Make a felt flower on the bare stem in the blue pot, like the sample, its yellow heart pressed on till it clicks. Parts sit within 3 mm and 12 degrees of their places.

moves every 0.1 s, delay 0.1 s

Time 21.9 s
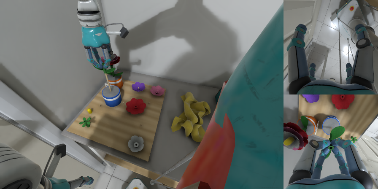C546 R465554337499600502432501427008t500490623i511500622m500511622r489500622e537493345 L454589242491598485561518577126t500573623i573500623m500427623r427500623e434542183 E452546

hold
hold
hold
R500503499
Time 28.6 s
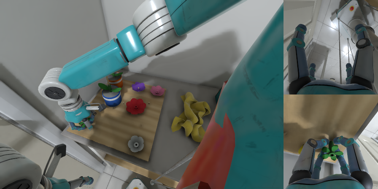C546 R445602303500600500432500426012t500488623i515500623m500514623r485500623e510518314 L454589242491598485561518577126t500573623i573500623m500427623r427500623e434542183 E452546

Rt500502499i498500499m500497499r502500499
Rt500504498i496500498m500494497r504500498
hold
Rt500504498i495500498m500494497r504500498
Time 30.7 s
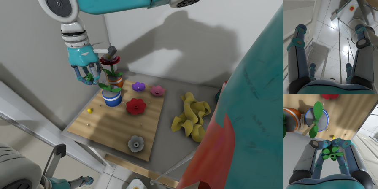C546 R458560326499600500432500427008t500490623i511500623m500512623r489500622e529498341 L454589242491598485561518577126t500573623i573500623m500427623r427500623e434542183 E452546

R514479523
R509491515
R505500508e504497502
R503503503e501498501
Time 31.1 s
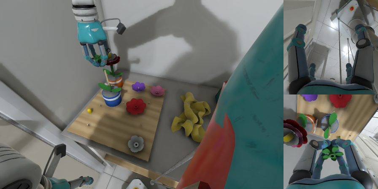C546 R464551337499600500432499426008t500490623i511500623m500512623r489500622e536492345 L454589242491598485561518577126t500573623i573500623m500427623r427500623e434542183 E452546

hold
hold
hold
hold
hold
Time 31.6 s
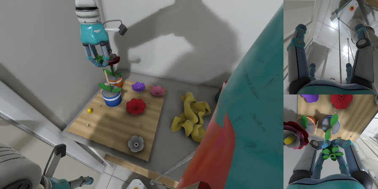C546 R465552337500600500432500427008t500490623i511500623m500512623r489500622e536491346 L454589242491598485561518577126t500573623i573500623m500427623r427500623e434542183 E452546

R500499499
hold
hold
R501498499
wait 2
R502500500499500502500
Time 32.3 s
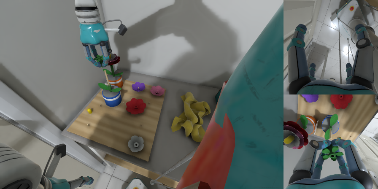C546 R465552337500600500432500427008t500490623i511500623m500512623r489500622e536491346 L454589242491598485561518577126t500573623i573500623m500427623r427500623e434542183 E452546

R503502500498500504500
R505504500497500505500
R505505500497500505500
R502505500
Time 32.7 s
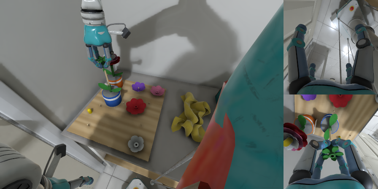C546 R466554337493600496432492427008t500490623i511500623m500512623r489500622e541493346 L454589242491598485561518577126t500573623i573500623m500427623r427500623e434542183 E452546

R500504500
R499504499
R499504499
R500503499
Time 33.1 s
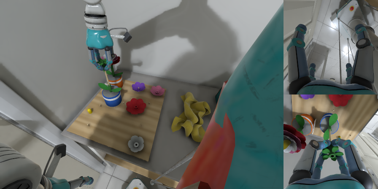C546 R466556337493600496432492427008t500490623i511500623m500512623r489500622e541494346 L454589242491598485561518577126t500573623i573500623m500427623r427500623e434542183 E452546

R501503499
R501504500
R501504500
R501502499
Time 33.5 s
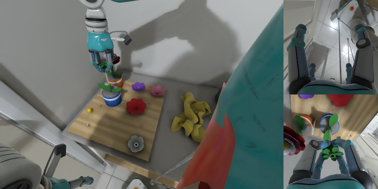C546 R466558337493600496432492427008t500490623i511500623m500512623r489500622e541495345 L454589242491598485561518577126t500573623i573500623m500427623r427500623e434542183 E452546

hold
hold
hold
R500502500
R500508500
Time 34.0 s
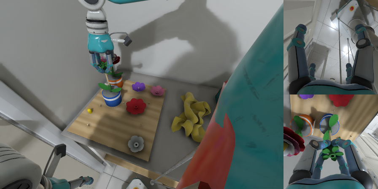C546 R466559337493600496432492427008t500490623i511500622m500512623r489500622e541495345 L454589242491598485561518577126t500573623i573500623m500427623r427500623e434542183 E452546

R501516499
R501521499
R500524499
R500524499
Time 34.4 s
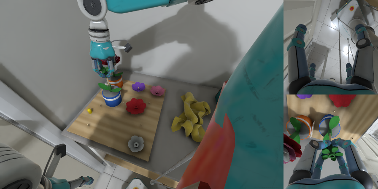C546 R466567337493600495432492427008t500490623i511500622m500512623r489500622e540500343 L454589242491598485561518577126t500573623i573500623m500427623r427500623e434542183 E452546

R500518499
R501511500t500503499i498500499m500496498r502500499
Rt500501500i499500500m500499500r501500500
Rt500499500i501500500m500501500r499500500
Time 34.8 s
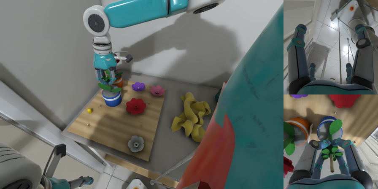C546 R466574337493600495432492427009t500490623i511500622m500512623r489500622e540503342 L454589242491598485561518577126t500573623i573500623m500427623r427500623e434542183 E452546

Rt500498500i502500500m500502500r498500500
Rt500497500i503500500m500503500r497500500
R500499499t500496500i505500500m500504500r496500500
Rt500488500i512500500m500512500r488500500
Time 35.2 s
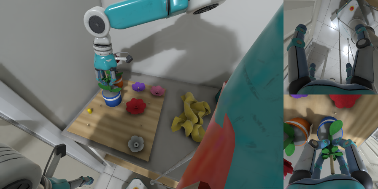C546 R466574337493600496432492427013t500488623i513500623m500514623r487500623e540503342 L454589242491598485561518577126t500573623i573500623m500427623r427500623e434542183 E452546

Rt500480500i520500501m500519500r480500501
Rt500482500m500517500
Ri511500500r489500500
hold
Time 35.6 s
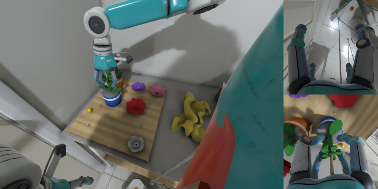C546 R466574337493600496432492427047t500469624i530500624m500530623r470500624e540503342 L454589242491598485561518577126t500573623i573500623m500427623r427500623e434542183 E452546

hold
Rr499500500
Rr499500500
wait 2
R501492500t500492500i508500500m500508500r492500500
R501484500t500484500i517500500m500516500r483500500
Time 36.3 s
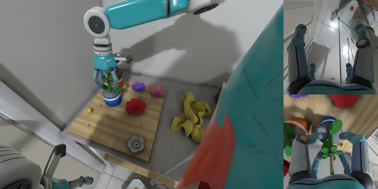C546 R466574337493600496432492427056t500465623i534500623m500535623r466500623e539503342 L454589242491598485561518577126t500573623i573500623m500427623r427500623e434542183 E452546

R500474500t500477500i524500500m500523500r476500500
R501466500
R502467499m500511499
R504473498501500499500
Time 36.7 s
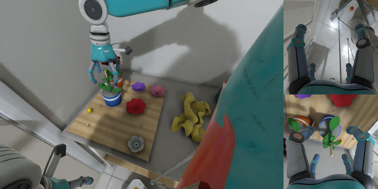C546 R466562337492600496432492427101t500442624i557500623m500557624r443500623e541497345 L454589242491598485561518577126t500573623i573500623m500427623r427500623e434542183 E452546

R512482494
R523487491500500499500
R536490487500500498500
R544492484501500498500
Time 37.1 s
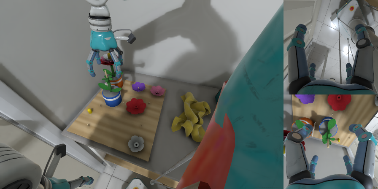C546 R471556335494600497432493427105t500441623i559500623m500559623r440500623e546494346 L454589242491598485561518577126t500573623i573500623m500427623r427500623e434542183 E452546

R542499484e533492503
R536509486501500498500
R528522489
R519534492501500498500
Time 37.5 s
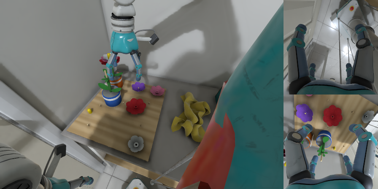C546 R489556329496600498432496427106t500441623i559500623m500560623r440500623e560491348 L454589242491598485561518577126t500573623i573500623m500427623r427500623e434542183 E452546

R510544496501500498500
R504550498
R501547499501500499500
R500540500501500499500
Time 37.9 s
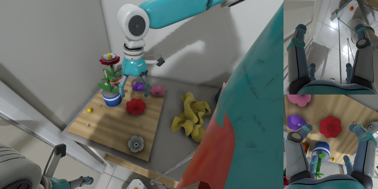C546 R494575327499600499432498427106t500441623i559500623m500560623r440500623e562500344 L454589242491598485561518577126t500573623i573500623m500427623r427500623e434542183 E452546

R500529499
R500517499
R500507500
hold
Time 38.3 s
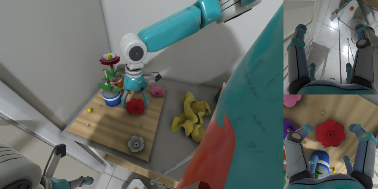C546 R494589326500600500432500427106t500441623i559500623m500560623r440500623e560507341 L454589242491598485561518577126t500573623i573500623m500427623r427500623e434542183 E452546

hold
hold
R501502500
R501506500
R502513499500499500500
